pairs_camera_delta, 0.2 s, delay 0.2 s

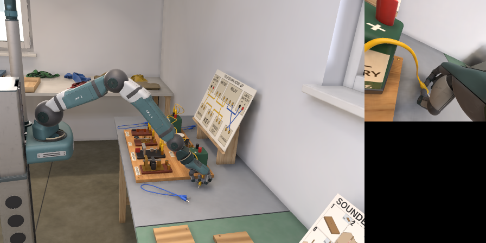R 82 284 1465, 0 89 45, 96 13 -25, 1, tips 18 34 106, 19 58 108, 6 43 67. Base. Camera 755, 7 -94 -33

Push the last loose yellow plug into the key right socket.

position x=+8 y=+1 z=-4 rotation rx=-7.7 ry=-11.4 rz=-2.6 grip=-1 thumb thumb_x=+0 thumb_y=+1 thumb_z=-1 index index_x=+0 index_y=+0 index_z=+0 middle middle_x=+0 middle_y=+0 middle_z=+2 | base forward=+0 left=+0 turn_left=+0.0
